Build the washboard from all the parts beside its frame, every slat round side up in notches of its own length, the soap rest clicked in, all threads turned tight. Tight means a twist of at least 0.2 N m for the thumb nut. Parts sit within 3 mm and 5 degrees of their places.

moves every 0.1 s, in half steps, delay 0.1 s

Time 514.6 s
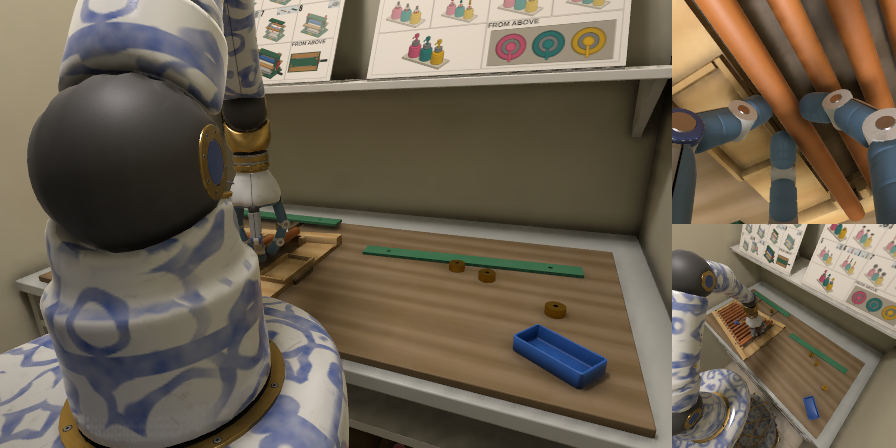C519 R460577433500600500492500600020t500483646i518510647m485508646e469455378

R500518500
R500516500m501501500
R501508498t500501500i499499500
Rt500499500i501501500m499500500
Ri502501500m499501500
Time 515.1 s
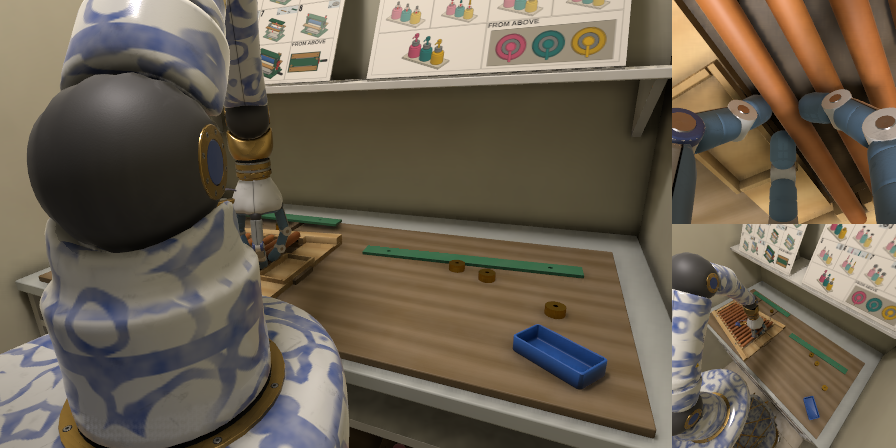C519 R460580433499600500492500600020t500482646i517510647m485508646e469457379

Rt500497500i503502500m498501500
R500502500t500497500m497502500
Rt500496500i504502501
Ri504503502m496502501
Rt500496501i505503502m496502501
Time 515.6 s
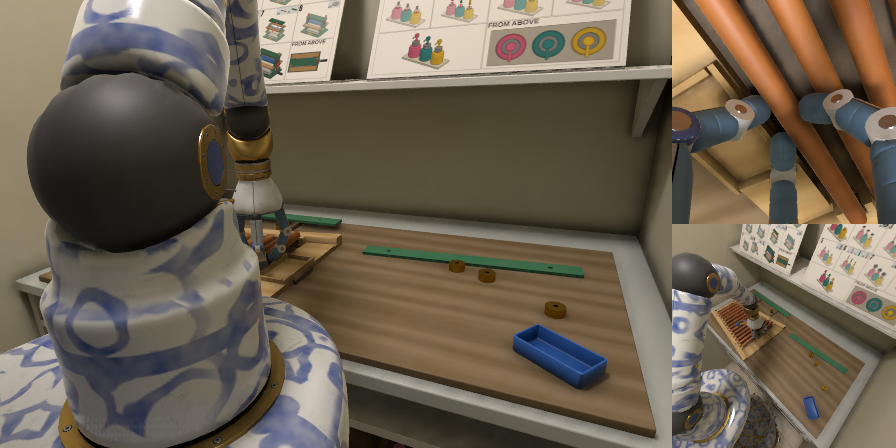C519 R460580433499600500492500600021t500481645i517509645m485508645e469457379

Ri506504502
R500498500t500496502m495502502
R501494498t500495502i507504503m495502502
R501492498i507504503
Ri506504502m497501501
